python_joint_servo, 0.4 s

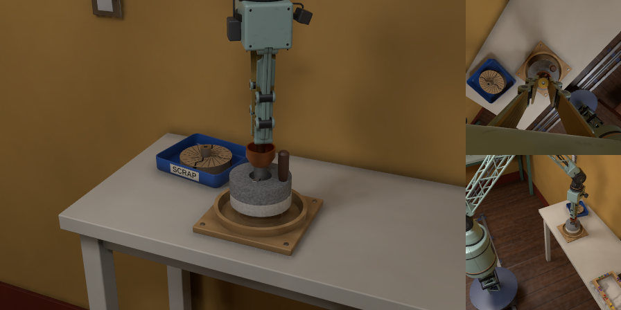R joints 9 39 101 0 40 -131, 800 -124 198, 0 0 -100, -85 -53 0, 27. Torso joints 222. Camera -193 -515 661, 82 37 -44, 41 -91 -1
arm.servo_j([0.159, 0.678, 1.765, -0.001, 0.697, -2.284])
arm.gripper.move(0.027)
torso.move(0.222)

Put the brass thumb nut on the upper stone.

arm.servo_j([0.159, 0.679, 1.766, -0.002, 0.694, -1.631])
arm.gripper.move(0.000)
